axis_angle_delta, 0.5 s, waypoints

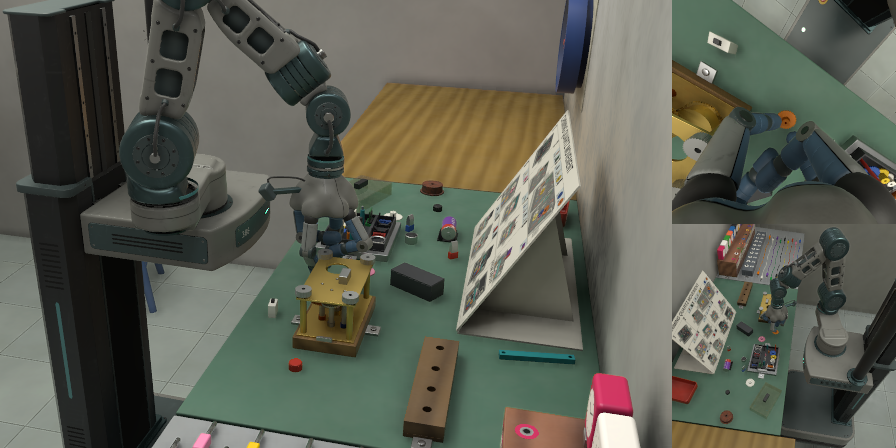R 339 -90 40, -1 -4 -100, 18 98 -4, 17, tips 0 -18 157, -23 0 98, 0 18 157, -21 0 124. Base. Camera 650 -1205 617, -23 89 -40, 97 26 2

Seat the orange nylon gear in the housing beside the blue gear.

position: -0.1 0.2 -2.1; rotation: 0.96 -0.29 -0.04 2.2; gripper: 1.7; thumb: 0.0 0.1 0.0; index: 0.0 0.0 0.0; middle: 0.0 -0.1 0.1; ring: 0.0 0.0 0.0
base: 0.0 0.0 0.0
